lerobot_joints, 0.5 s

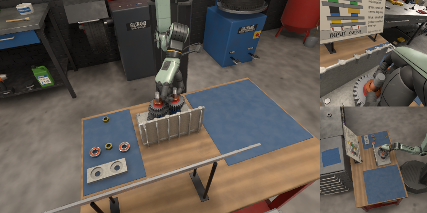R joints -24 -3 127 -20 -89 53, 516 141 143, 13 24 -96, 87 -50 -1, 18, tips 22 30 129, 23 81 131, 8 54 76, -14 52 67. Torso joints 678. Base. Camera 1082 241 666, -68 -20 -70, -23 97 -6
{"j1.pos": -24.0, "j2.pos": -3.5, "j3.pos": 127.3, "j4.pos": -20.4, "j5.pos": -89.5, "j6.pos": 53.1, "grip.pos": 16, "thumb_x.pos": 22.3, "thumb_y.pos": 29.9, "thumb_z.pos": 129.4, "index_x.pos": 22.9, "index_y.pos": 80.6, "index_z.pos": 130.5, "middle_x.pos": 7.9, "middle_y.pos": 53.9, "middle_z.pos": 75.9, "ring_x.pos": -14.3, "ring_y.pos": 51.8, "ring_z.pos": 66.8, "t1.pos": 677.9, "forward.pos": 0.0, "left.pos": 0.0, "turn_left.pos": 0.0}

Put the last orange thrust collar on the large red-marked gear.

{"j1.pos": -24.0, "j2.pos": -3.4, "j3.pos": 127.4, "j4.pos": -20.4, "j5.pos": -89.6, "j6.pos": 53.1, "grip.pos": 20, "thumb_x.pos": 22.5, "thumb_y.pos": 26.1, "thumb_z.pos": 129.3, "index_x.pos": 22.9, "index_y.pos": 84.4, "index_z.pos": 130.5, "middle_x.pos": 7.9, "middle_y.pos": 53.9, "middle_z.pos": 75.4, "ring_x.pos": -14.3, "ring_y.pos": 51.8, "ring_z.pos": 66.8, "t1.pos": 677.8, "forward.pos": 0.0, "left.pos": 0.0, "turn_left.pos": 0.0}
